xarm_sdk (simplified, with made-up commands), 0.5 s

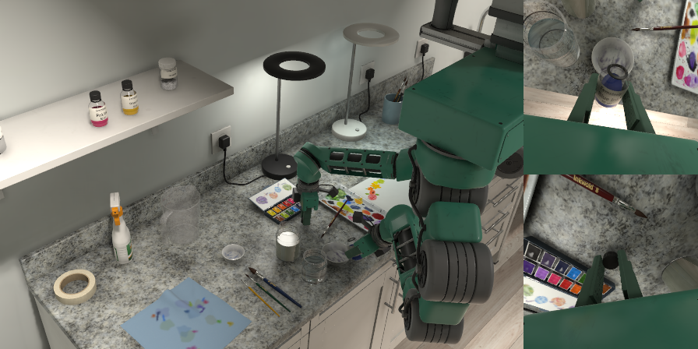R 537 -9 21, 0 0 -100, -80 61 0, 23. L 317 32 67, 59 -1 -81, -2 -100 0, 38. Base. Camera -364 1072 1198, 58 -57 -58, -69 -72 1
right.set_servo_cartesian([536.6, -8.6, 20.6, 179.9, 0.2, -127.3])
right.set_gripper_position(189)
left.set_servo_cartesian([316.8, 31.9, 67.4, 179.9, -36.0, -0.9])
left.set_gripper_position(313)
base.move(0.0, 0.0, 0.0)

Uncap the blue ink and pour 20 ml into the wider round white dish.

right.set_servo_cartesian([537.2, -8.5, 6.8, 179.9, 0.2, -127.2])
right.set_gripper_position(123)
left.set_servo_cartesian([316.8, 32.0, 67.6, 179.9, -36.1, -0.9])
left.set_gripper_position(245)
